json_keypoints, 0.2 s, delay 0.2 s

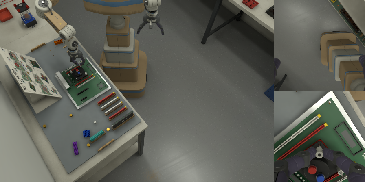R 432 -226 93, 0 1 -100, 0 100 1, 6, tips 0 -12 145, 0 11 146. L 369 255 360, 0 0 -100, 0 -100 0, 126, tips 0 75 146, 0 -74 147. Base. Camera 1314 224 1388, -47 -3 -88, -5 100 0
{"right": {"points": [432.9, -227.1, 213.0, 432.4, -239.5, 93.0, 432.4, -213.3, 93.1], "thumb": [0.0, -11.7, 145.2], "index": [0.0, 11.1, 145.6]}, "left": {"points": [369.2, 255.4, 480.1, 368.9, 182.4, 360.0, 369.1, 328.5, 360.1], "thumb": [0.0, 74.6, 146.0], "index": [0.0, -74.0, 146.6]}, "base": [0.0, 0.0, 0.000]}

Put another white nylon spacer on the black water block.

{"right": {"points": [432.3, -226.4, 203.3, 431.6, -235.7, 83.3, 431.7, -215.7, 83.4], "thumb": [0.0, -1.7, 140.9], "index": [0.0, -4.5, 138.9]}, "left": {"points": [369.3, 255.4, 480.1, 368.9, 182.4, 360.0, 369.1, 328.5, 360.1]}}
